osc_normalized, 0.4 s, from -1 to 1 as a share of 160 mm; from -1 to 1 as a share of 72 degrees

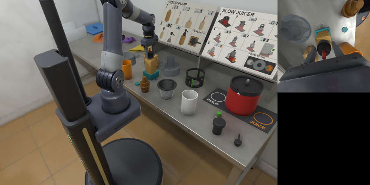R 451 125 173, -1 0 -100, -100 -4 1, 54. Base. Camera -293 -681 727, 48 62 -62, 75 -66 -9

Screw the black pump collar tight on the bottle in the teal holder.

[-0.002, 0.002, -0.002, 0.000, 0.000, 0.002, 0.24, 0.000, 0.000, 0.000]
